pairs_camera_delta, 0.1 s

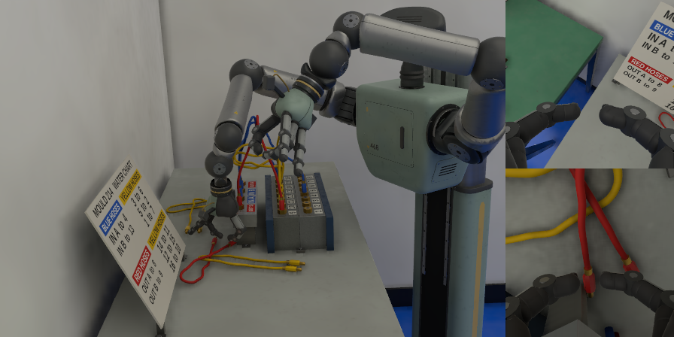R -77 200 1709, 5 91 41, -86 -16 48, 17, tips 0 -18 129, 23 103 129, 0 17 131, -23 103 129. L 14 -24 1167, -58 81 -10, -48 -24 84, 17, tips 0 18 129, 23 -103 129, 0 -16 131, -23 -101 131. Base. Camera 726, -5 -95 -30

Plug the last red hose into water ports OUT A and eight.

R: position x=+2 y=+21 z=+7 rotation rx=+0.0 ry=+0.0 rz=+0.1 grip=-1 thumb thumb_x=+0 thumb_y=-1 thumb_z=+0 index index_x=+0 index_y=+0 index_z=+0 middle middle_x=+0 middle_y=+0 middle_z=+0 ring ring_x=+0 ring_y=+1 ring_z=+0 | L: position x=+0 y=+0 z=+0 grip=+1 thumb thumb_x=+0 thumb_y=+0 thumb_z=+0 index index_x=+0 index_y=+1 index_z=+1 ring ring_x=+0 ring_y=-2 ring_z=-2 | base forward=+0 left=+0 turn_left=+0.0
